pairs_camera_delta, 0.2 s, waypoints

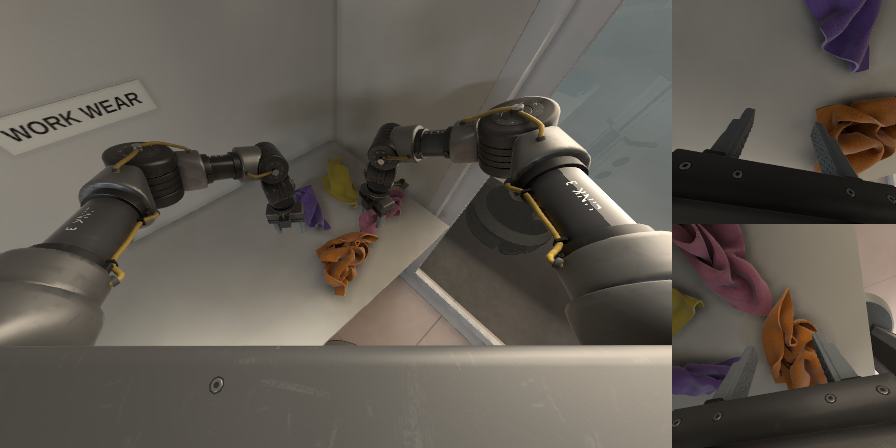R 122 -25 763, 0 56 83, 53 70 -48, 66. L -155 19 774, 0 56 83, 100 -6 3, 67. Base. Head 0 56. Camera 787, 0 -56 -83

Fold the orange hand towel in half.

R: position x=+4 y=+2 z=+5 rotation rx=+0.0 ry=+0.4 rz=+0.6 | L: position x=+5 y=+2 z=+0 rotation rx=+0.0 ry=-5.3 rz=-7.9 | base forward=+0 left=+0 turn_left=+0.0
